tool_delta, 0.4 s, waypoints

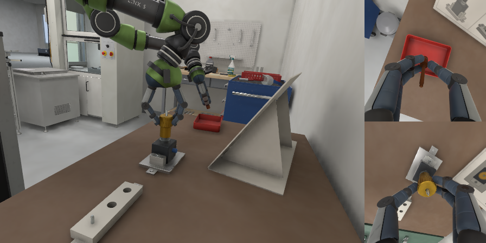R -31 172 555, 8 100 1, 97 -8 25, 27, tips 0 -21 144, 12 23 146, -12 23 147. L 119 189 912, 42 91 -2, -4 0 -100, 6, tips 0 12 145, 12 -10 146, -12 -11 146. Base. Camera 296, 3 30 95, 100 -8 0

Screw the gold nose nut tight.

R501503500505499608485t500513496i500490497m500488496 L500500500500500500494t500495499i500503499m500506498 B500500500
